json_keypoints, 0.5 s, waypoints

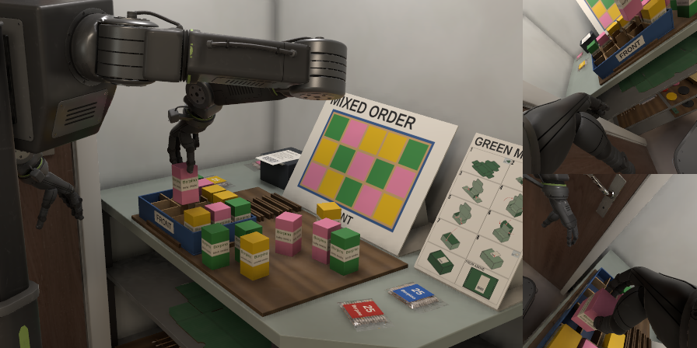R 378 -78 180, -2 -5 -100, 42 91 -5, 37, tips 13 13 105, 20 63 105, 5 63 105, -8 35 50, -18 34 45. L 240 156 53, -8 0 -100, -98 21 8, 81, tips 13 10 103, 18 -89 104, 3 -90 105, -11 -90 102, -24 -88 86. Base. Camera -823 -977 678, 81 48 -33, 51 -86 0
{"right": {"points": [380.7, -72.4, 300.0, 365.7, -104.0, 181.7, 389.7, -52.4, 178.7], "thumb": [13.1, 13.4, 104.5], "index": [20.0, 63.0, 105.3], "middle": [5.4, 63.2, 105.0], "ring": [-8.4, 34.9, 49.8], "little": [-18.3, 33.8, 45.3]}, "left": {"points": [249.5, 155.4, 173.0, 191.0, 166.2, 57.4, 289.1, 145.4, 49.5], "thumb": [12.7, 10.3, 103.3], "index": [17.7, -89.1, 104.2], "middle": [3.3, -89.5, 105.2], "ring": [-10.5, -90.1, 102.1], "little": [-23.6, -87.9, 85.7]}, "base": [0.0, 0.0, 0.000]}

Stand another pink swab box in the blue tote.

{"right": {"points": [379.8, -71.7, 262.3, 368.2, -96.3, 143.4, 386.2, -57.6, 141.4], "thumb": [13.7, 20.4, 103.8], "index": [19.8, 59.6, 104.6], "middle": [5.2, 60.7, 105.0], "ring": [-8.6, 34.2, 50.4], "little": [-18.0, 33.8, 45.3]}, "left": {"points": [249.3, 155.3, 173.1, 190.8, 166.0, 57.4, 288.9, 145.1, 49.6]}, "base": [-0.1, 0.0, 0.000]}
